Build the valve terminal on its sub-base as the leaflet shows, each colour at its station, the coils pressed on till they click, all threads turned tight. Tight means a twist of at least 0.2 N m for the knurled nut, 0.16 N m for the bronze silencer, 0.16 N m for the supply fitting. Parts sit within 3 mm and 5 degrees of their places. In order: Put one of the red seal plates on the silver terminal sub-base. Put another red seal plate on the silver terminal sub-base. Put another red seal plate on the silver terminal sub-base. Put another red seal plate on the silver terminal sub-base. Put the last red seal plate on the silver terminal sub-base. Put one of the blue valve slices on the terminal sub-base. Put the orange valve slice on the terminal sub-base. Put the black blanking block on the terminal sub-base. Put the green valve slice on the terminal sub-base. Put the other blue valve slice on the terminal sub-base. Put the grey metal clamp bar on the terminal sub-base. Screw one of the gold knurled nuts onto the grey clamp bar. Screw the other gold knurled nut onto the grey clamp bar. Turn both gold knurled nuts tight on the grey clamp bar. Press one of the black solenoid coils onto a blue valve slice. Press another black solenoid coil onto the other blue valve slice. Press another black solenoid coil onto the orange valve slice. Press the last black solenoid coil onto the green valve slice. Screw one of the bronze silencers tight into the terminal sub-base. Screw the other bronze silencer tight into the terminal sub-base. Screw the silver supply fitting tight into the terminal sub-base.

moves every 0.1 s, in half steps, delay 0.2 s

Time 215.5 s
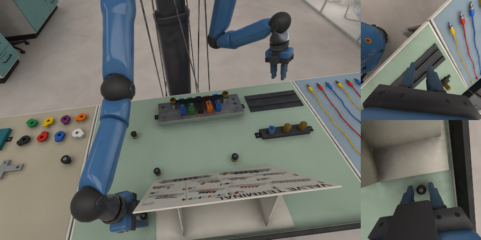C554 R459663273531595503511500401040e445597350 L601647409524594476566466433030e538631472

hold
hold
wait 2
R501496502 L500498500
R501488502e501490502 L500490500e498490501
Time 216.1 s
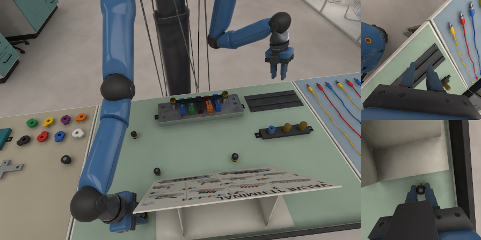C554 R459663273531595503511500401023e445597350 L601647409524594476566466433030e538631472

R500476500e502476499 L500476500e498476501
R499464498e502462499 L501466502e498464501
R500456500e500460500 L500456503e500460500
R500446500e501460502 L498448501e505460497
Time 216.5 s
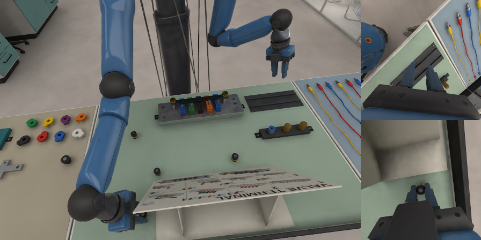C554 R460659273531595503511500401023e445595351 L601643409524594476566466433030e538628472

R501448502e501462502 L500450500e505460497
R501456502e501460502 L500456500e502460499
R500460500e500460500 L500460500e498460501
R500460500e500460500 L500460500e500460500
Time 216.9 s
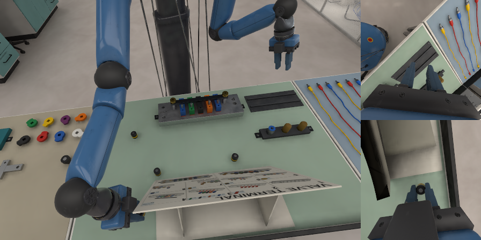C554 R460648273531595503511500401023e445586351 L601632409524594476566466433030e539620471

R498460501e500460500 L500462500e498460501
R498460501e500460500 L500462500e498460501
R500460500e500460500 L500460500e498460501
R500458500e502458499 L500458500e500460500
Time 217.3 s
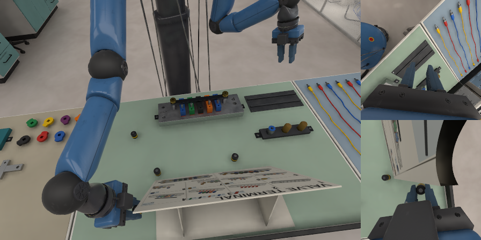C554 R460640273531595503511500401023e445577351 L601623409524594476566466433030e539611471

R500460500e502460499 L500460500e498460501
R500462500e500460500 L500462500e498460501
R500462500e500460500 L501462502e498460501
R500458500e500460500 L501460502e498460501
